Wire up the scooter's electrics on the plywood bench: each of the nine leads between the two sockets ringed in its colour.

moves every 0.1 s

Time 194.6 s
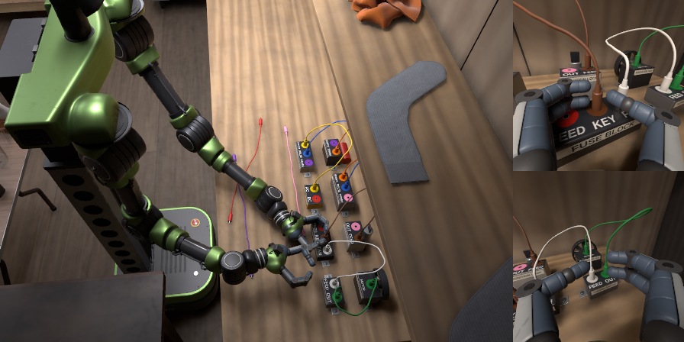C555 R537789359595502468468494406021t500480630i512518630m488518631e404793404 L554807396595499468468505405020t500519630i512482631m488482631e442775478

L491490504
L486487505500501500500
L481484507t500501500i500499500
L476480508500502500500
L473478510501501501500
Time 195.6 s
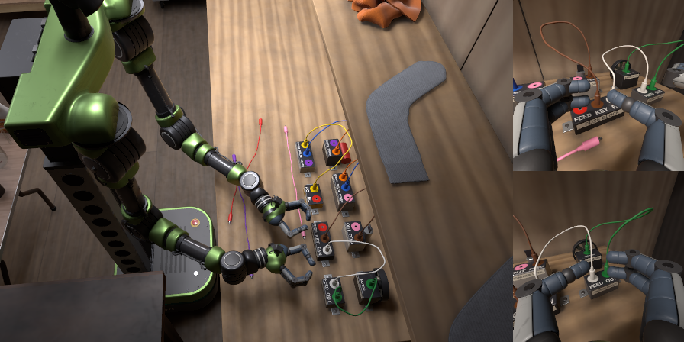C555 R537789360595502469469494405021t500480630i512518630m488518631e404793404 L537794402594502466466506406021t500520630i512481631m488482631e423787491

R493499539499490500500 L477487555501494502500
R490500554499487500500 L481492572501494502500
R489500563500485500500 L484495582501493502500
R488501568500484500500 L485497588501493501500
R488501570500484500500 L486498589500493501500
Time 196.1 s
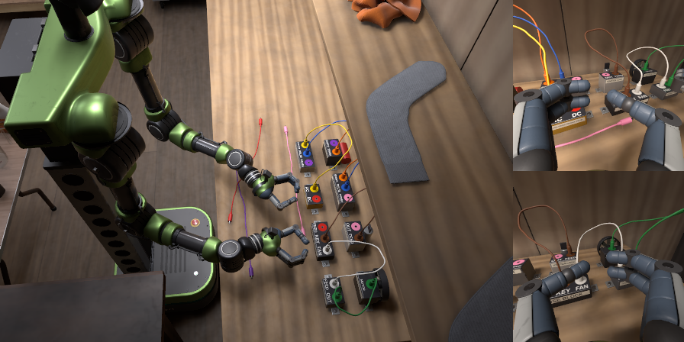C555 R535789380599502484484493401021t500480630i512518630m488518631e398792406 L530791429596505474474507404021t500520630i512481631m488482631e407792505

R488501570500483500500 L486499590500494500500
R488500570500483500500 L487498589500494500500
R488501570500483500500 L486499589500494499500
R488501570500483500500 L487498589499494499500
R489500568500483500500 L487499588499494499500
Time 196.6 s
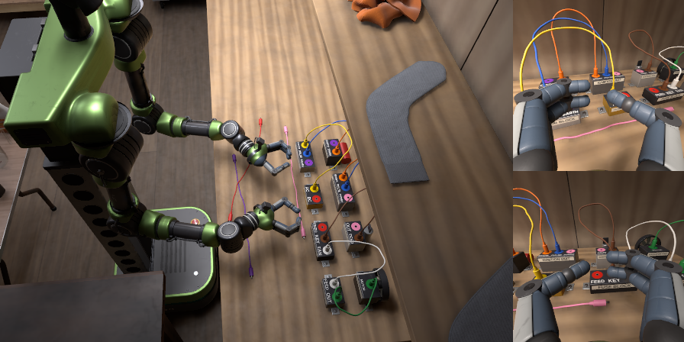C555 R531790407600503506506493400021t500480630i512518630m488518631e392792405 L525791464598506481481507402021t500520630i512481631m488482631e391793513

R489500566500484500500 L487498585499494498500
R489501562500485500500 L488499580499494498500
R490501557500486500500 L489499573499495497500
R492501545500489500500 L491499558500496497500
R494500532500491500500 L493499542500497498500
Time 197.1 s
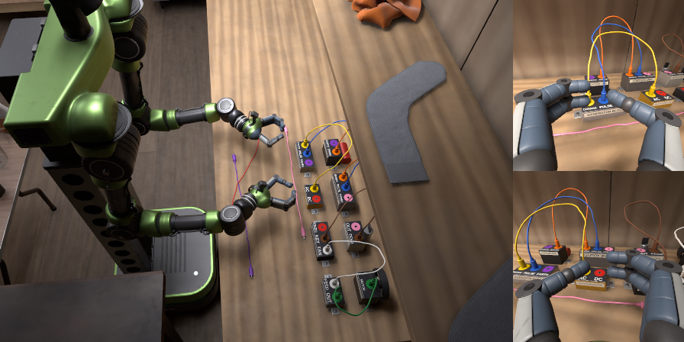C555 R527790432597503525525493403021t500480630i512518630m488518631e391792402 L521790494599503487487506401021t500520630i512481631m488482631e382792510

R496500519 L496499524
L497499512
hold
hold
hold
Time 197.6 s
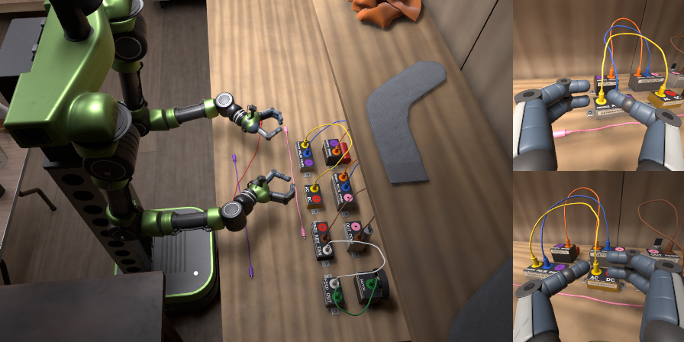C555 R526790436596503529529493405021t500480630i512518630m488518631e392792401 L520790500599502489489506401021t500520630i512481631m488482631e382792509

R499499500
L500500500
R499504500e500505500 L499505500e500505500
R499512500e500513500 L499513500e500513500
R499522500e500521500 L499522500e500521500
R499530500e500526500 L499529500e500526500
R499533500e500528500 L499532500e500528500
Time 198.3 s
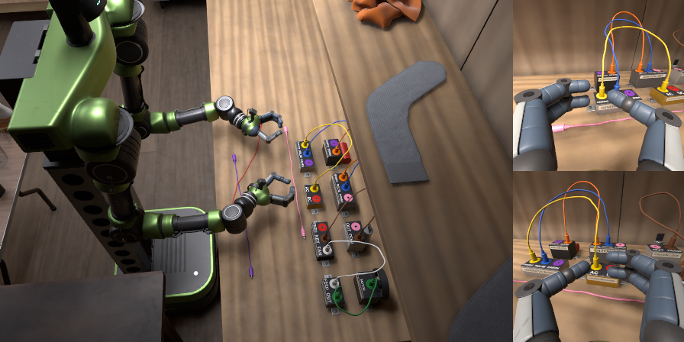C555 R526796437596503529529493405021t500480630i512518630m488518631e392797401 L520796500599502489489506401021t500520630i512481631m488482631e382797509

R499532500e500529500 L499532500e500529500
R499527500e500529500 L499527500e500529500
R499518500e500525500 L499518500e500525500
hold
hold
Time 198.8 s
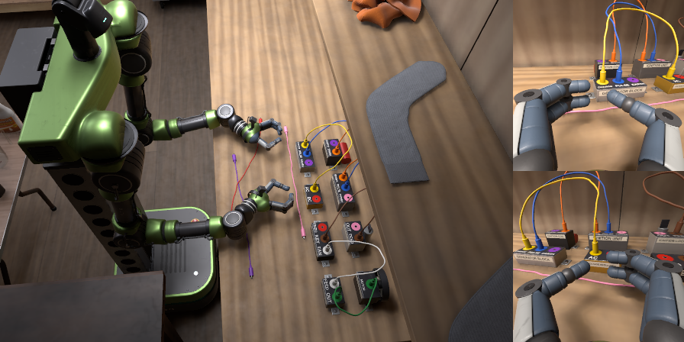C555 R526806437596503529529493405021t500480630i512518630m488518631e392807401 L520806500599502489489506401021t500520630i512481631m488482631e382807509

hold
hold
Rt500501500
R501499498499501502500
R503498497497503504500
R508495494495506508500
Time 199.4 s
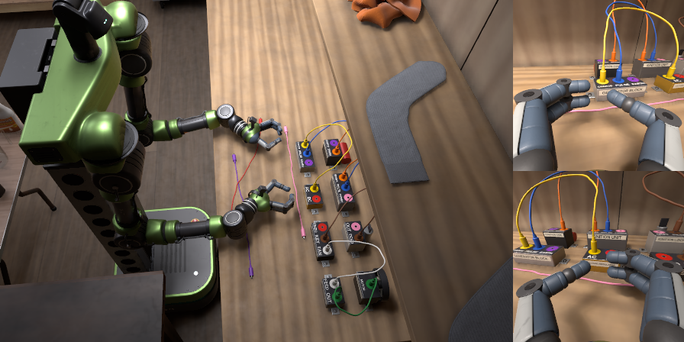C555 R527806436596505528529493404020t500481630i512518630m488518631e392807401 L520806500599502489489506401021t500520630i512481631m488482631e382807509

R513493491493509512500
R517491488491513515500
R520491485490517515500
R522490484491521514500
R524489482492524512500
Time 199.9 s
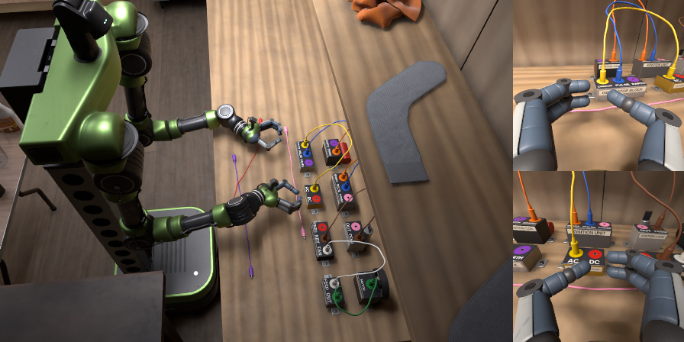C555 R534804431596526507511485402020t500481630i512519630m488518631e399808401 L520806500599502489489506401021t500520630i512481631m488482631e382807509

R526488482494527509500
R528488480495529505500
R530488479498531500500
R531488478501532495500
R533488477504530489500
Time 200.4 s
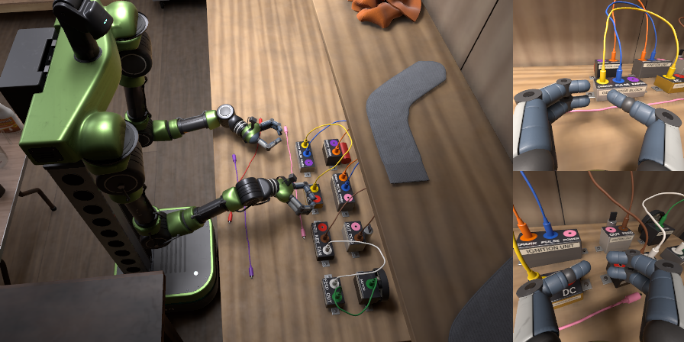C555 R546800422590529468473481406020t500481630i512519630m488518631e411809402 L520806500599502489489506401021t500520630i512481631m488482631e382807509

R535489476505527485500
R537492474505520484500
R539497472504513487500
R540502470503507491500
R539505468
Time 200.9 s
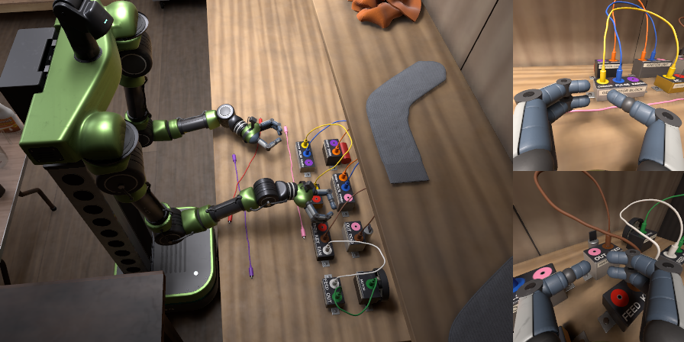C555 R561798411585517450450493414020t500481630i512519630m488518631e422808405 L520806500599502489489506401021t500520630i512481631m488482631e382807509

R536506469
R531505471
R526504474500501500500
R521502477i500499500
R516501481m500499500
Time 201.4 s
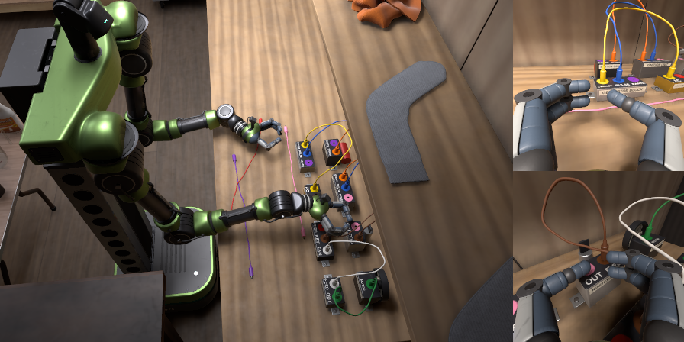C555 R572799401584516448449494414020t500481630i512518630m488519631e431806404 L520806501599502489489506401021t500520630i512481631m488482631e382807509

R512500485
L500500499
hold
hold
R499500500
hold
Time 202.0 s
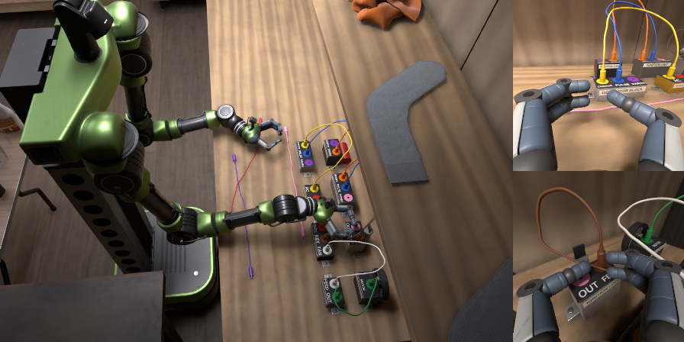C555 R575800398584517448449493414019t500481630i512518630m488518631e434805404 L520806500599502489489506401021t500520630i512481631m488482631e382807509

hold
R503499497500499499500t500496500i500504500m500504500
R506497494m500505500
R509496491m500505500
R510496489500499499500
R511498490
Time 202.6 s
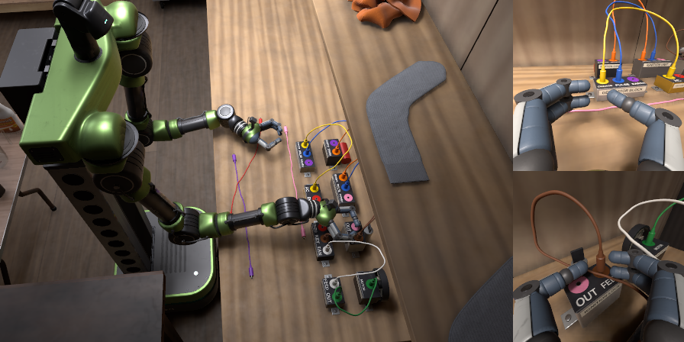C555 R577799395584516449449494414028t500477630i512521630m488523631e436804403 L520806500599502489489506401021t500520630i512481631m488482631e382807509

R510499492
R509501494
R506502495
R504502497m500499500
hold
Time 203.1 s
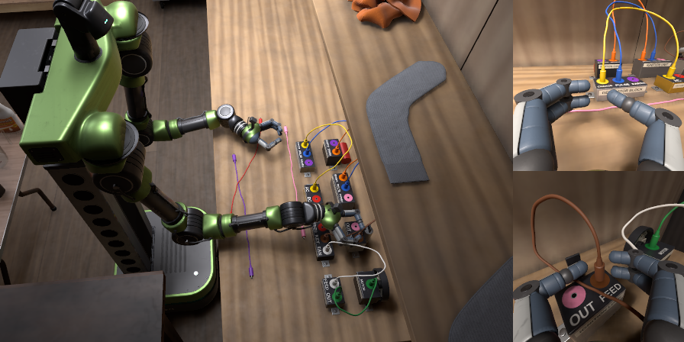C555 R581800393585516449450494414028t500477630i512522630m488523631e439803403 L520806500599502489489506401021t500520630i512481631m488482631e382807509

hold
Rm500499500
hold
Rm500499500
Rt500504500i500496500m500496500
R499501500t500504498i500497499m500497499
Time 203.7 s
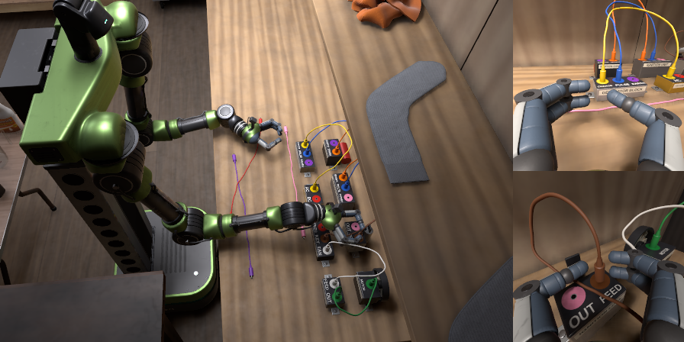C555 R581800393585516449450494414024t500479630i512520630m488520631e439803403 L520806500599502489489506401021t500520630i512481631m488482631e382807509

R499502500t500513492i500490496m500491496
R499503500t500504498i500497499m500497499
Rt500510495i500493497m500492497
Rt500495504i500503502m500502502
Rm500503503
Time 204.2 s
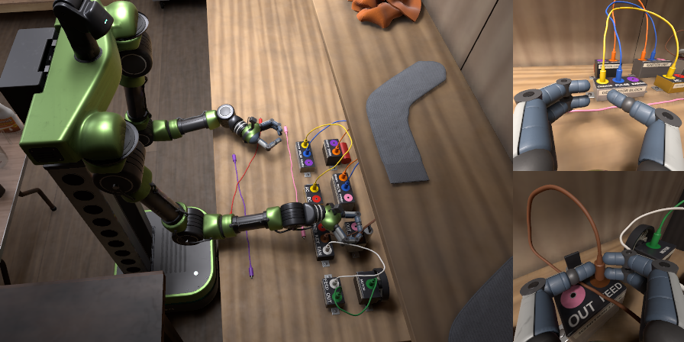C555 R581801393585516449450494414012t500486627i512515629m488515629e439803403 L520806500599502489489506401021t500520630i512481631m488482631e382807509

Rt500499502i500500501m500500501
Rt500514492i500489495m500489495
Rt500524481i500481489m500481488
Rt500497503i500500502m500502501
Rt500505499i500494499m500493498
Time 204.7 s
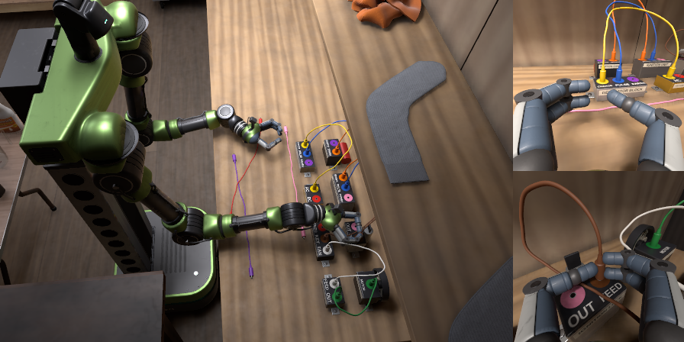C555 R581801393585516449450494414007t500489626i512513630m488514629e439803403 L520806500599502489489506401021t500520630i512481631m488482631e382807509

Rt500514492i500486493m500485493
R499501500t500522481i500480487m500479487
R500504500t500522481i500479486m500479486
R499507500t500520483
R499511500
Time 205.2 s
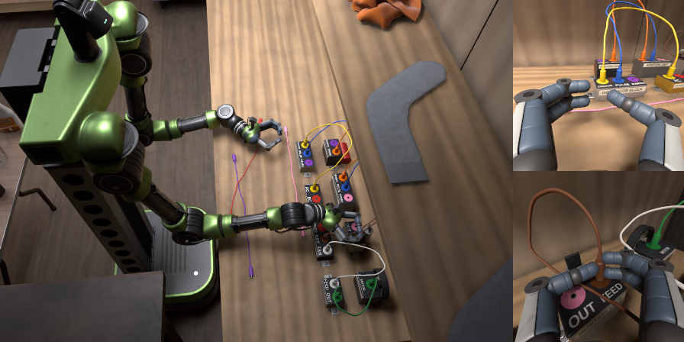C555 R581801393585515449450494414004t500492625i512512630m488513630e439803403 L520806500599502489489506401021t500520630i512481631m488482631e382807509

R499515500
R499518500
R499522500
R498524500
R498525500
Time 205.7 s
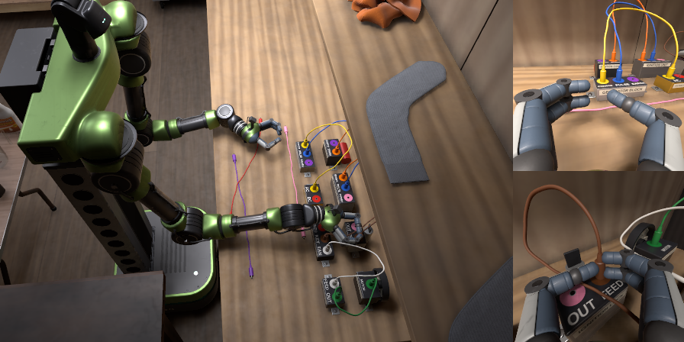C555 R581802393585514449449494414003t500492625i512512630m488513630e440803403 L520806501599502489489506401021t500520630i512481631m488482631e382807509

R499524499
R499526499
hold
hold
hold
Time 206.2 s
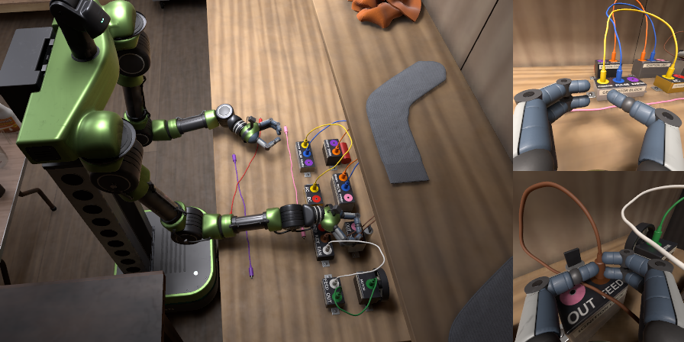C555 R581802393585513449449495414004t500492625i512512630m488513630e440803403 L520806501599502489489506401021t500520630i512481631m488482631e382807509

hold
hold
hold
hold
hold
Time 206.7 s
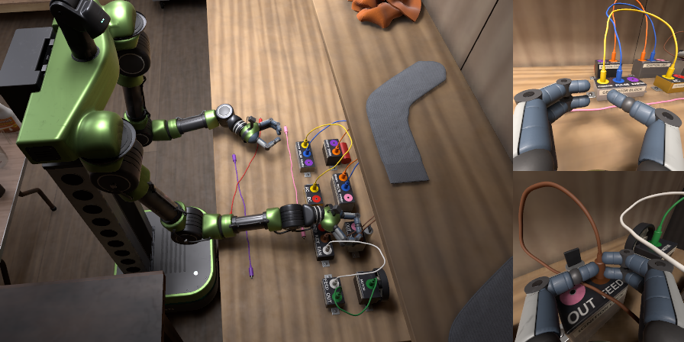C555 R581802393585513449449494414004t500492625i512512630m488513630e440803403 L520806501599502489489506401021t500520630i512481631m488482631e382807509

hold
hold
hold
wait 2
R499524499
R499517499501499502500
